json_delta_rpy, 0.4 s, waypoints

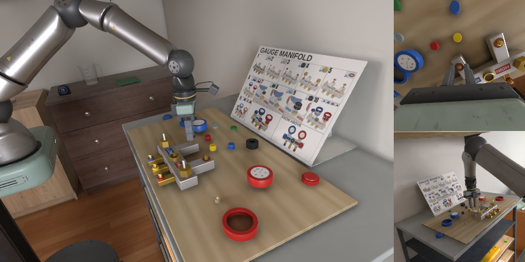R 574 -218 72, 0 0 -100, -44 -90 0, 23. Camera 349 -864 439, 32 83 -46, 91 -41 -11

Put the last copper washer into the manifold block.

{"arm": {"position": {"x": -1.1, "y": 1.0, "z": -6.2}, "rotation": {"roll": 0.0, "pitch": -0.1, "yaw": -0.8}, "grip": 0.16}}
